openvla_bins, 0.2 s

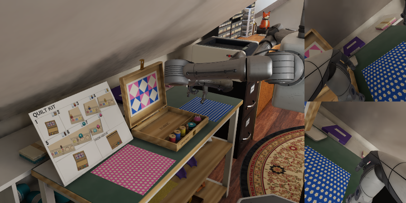R 362 -95 1799, -14 86 49, -79 -39 48, 47, tips 11 7 134, 16 95 136, 7 47 80, -11 44 71. L 236 -20 1631, -14 86 49, 79 40 -47, 47, tips 11 -7 134, 16 -94 136, 7 -47 80, -11 -44 72. Base. Camera 738, 0 -92 -40

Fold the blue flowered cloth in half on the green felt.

128 127 126 129 128 128 117 128 128 128 128 128 128 128 128 128 128 128 128 128 128 126 128 128 128 118 128 128 128 128 128 128 128 128 128 128 128 128 113 130 128
